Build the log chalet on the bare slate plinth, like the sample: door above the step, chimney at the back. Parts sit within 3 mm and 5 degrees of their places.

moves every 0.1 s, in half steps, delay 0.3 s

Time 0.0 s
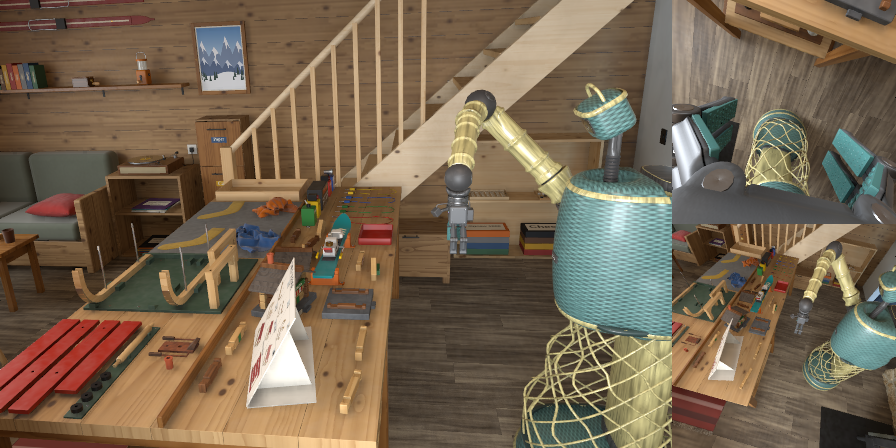C518 R595663671500600499512501599112e636565776

hold
R500496500
R500488500e500488500
R500474500e499472498
R501462497e499462498
R501454497e501460502
R500452500e503458501
R500454500e503458501
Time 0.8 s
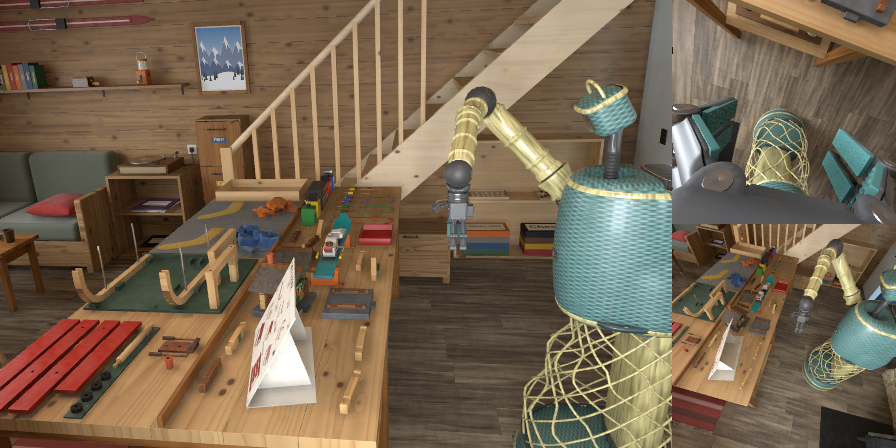C518 R595658671500600499512501599112e636559776

R500456500e500460500
R500462500e498460501
R500460500e500458500
R502458499e500460500
R502458499e500460500
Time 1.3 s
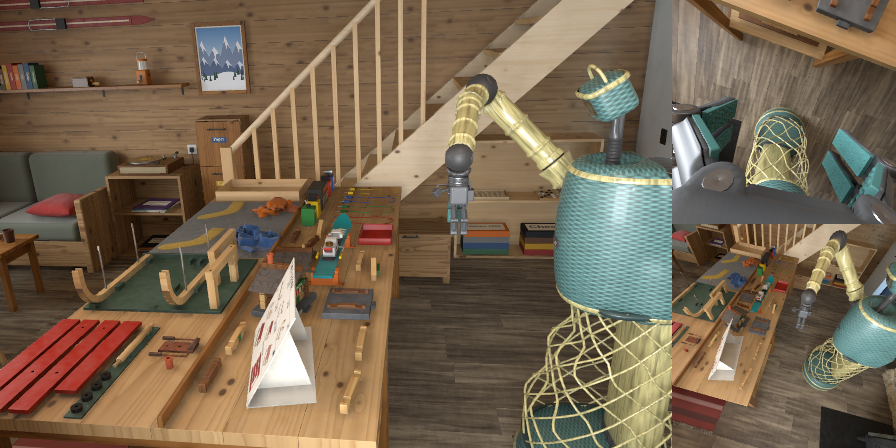C518 R595645671500600499512501599112e636548776

R500460500e499458498
R499460498e499458498
R499460498e499460498
R500462500e500462500
R500462500e500462500
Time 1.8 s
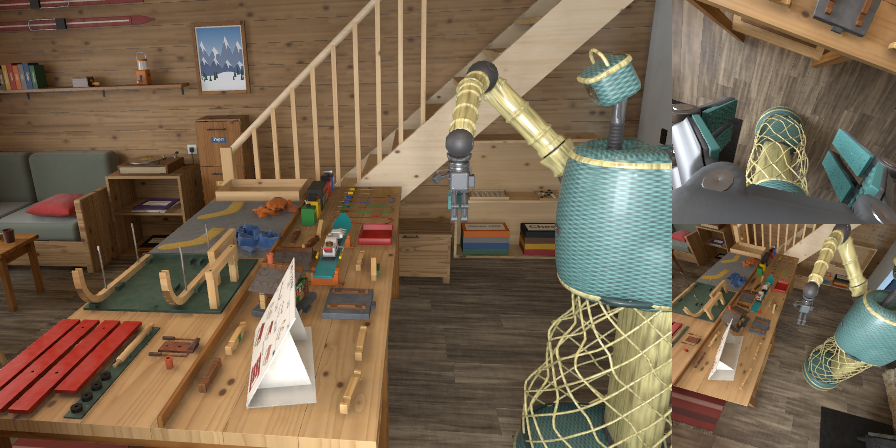C518 R595634671500600499512501599112e636536776

R502466499e497462499
R502476499e495464497
R500488500
hold
hold
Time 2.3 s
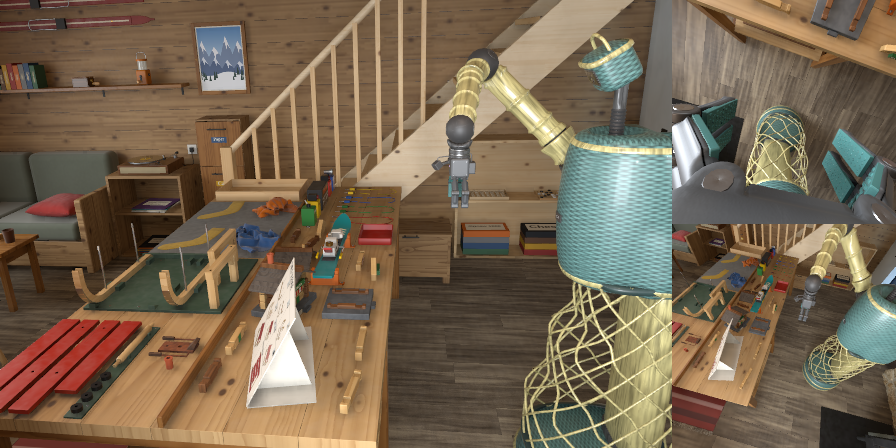C518 R595625671500600499512501599112e636528776

hold
hold
R485504492500502500460
R466514485500504500460
R443526480500514500460
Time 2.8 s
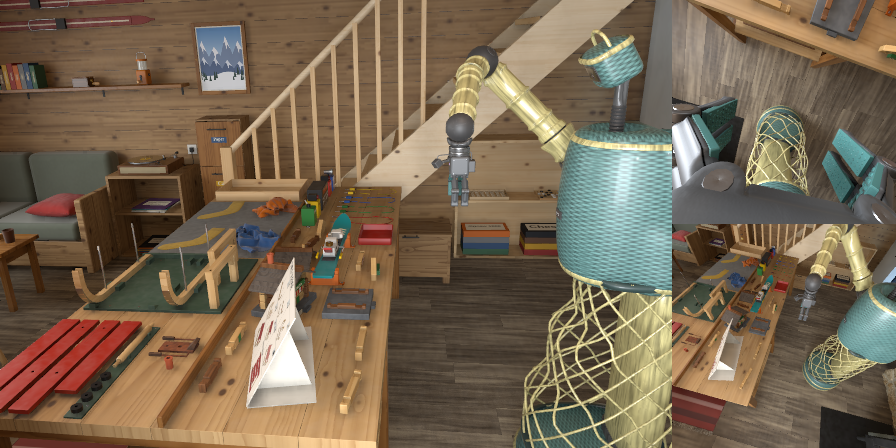C518 R595624671500600499512501599112e636526776

R425532473500524500460e468516451
R417538469501530502500
R415544468501534502500
R417546469501536502500
R420548471499538503500e466528439
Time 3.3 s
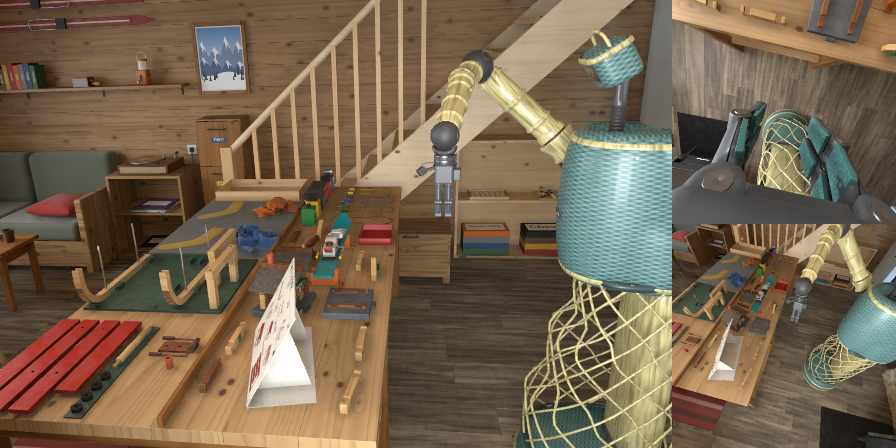C518 R578632666501600500528500596052e627530765

R424548471499538503500e471528440
R431546473499536503500e471530442
R433548475501536502500
R434548477501538502500
R436552476499538503500
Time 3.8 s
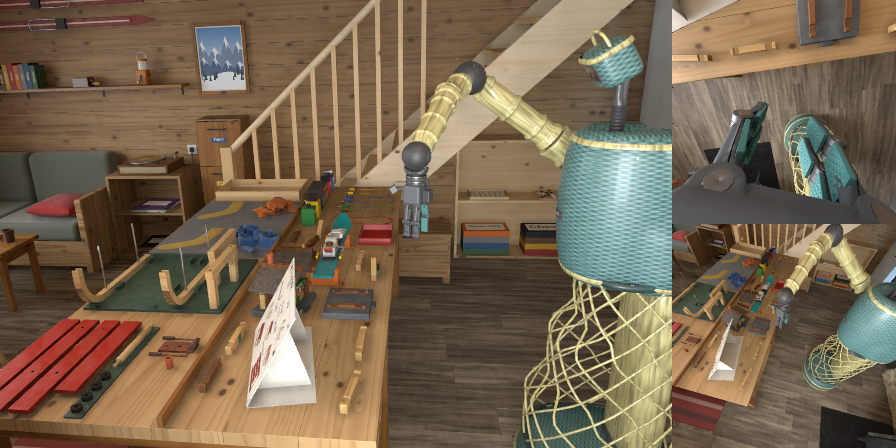C518 R557645658501600500559500580052e617539749

R438552477499538503500
R443554478501538502500e479540446
R445558479501538502500
R447560479499538503500
R448564481499538503500e468570470
